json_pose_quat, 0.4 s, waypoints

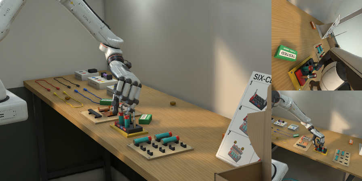R 503 -263 74, -41 -13 -90, 23 -97 3, 24, tips 21 35 176, 22 99 178, 9 62 104, -14 59 90, -30 55 82. Camera -331 -1728 567, 51 83 -24, 85 -53 -3
{"arm": {"position": [0.503, -0.263, 0.074], "rotation": [0.041, 0.969, 0.111, -0.217], "gripper": 0.024, "thumb": [0.021, 0.035, 0.176], "index": [0.022, 0.099, 0.178], "middle": [0.009, 0.062, 0.104], "ring": [-0.014, 0.059, 0.090], "little": [-0.030, 0.055, 0.082]}}

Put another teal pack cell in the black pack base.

{"arm": {"position": [0.504, -0.263, 0.076], "gripper": 0.025, "thumb": [0.022, 0.034, 0.176], "index": [0.021, 0.098, 0.178], "middle": [0.009, 0.062, 0.105], "ring": [-0.014, 0.058, 0.092], "little": [-0.030, 0.055, 0.085]}}
